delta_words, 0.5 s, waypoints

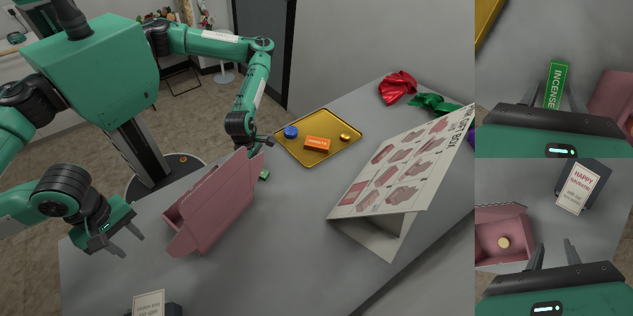R -300 515 185, 14 98 -11, -65 1 -76, 41. L -3 676 500, 18 98 -11, -53 0 -85, 57. Base. Camera 695, -7 77 63, 100 9 0

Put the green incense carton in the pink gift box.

R right 0 L right 0 close 26 B500500500
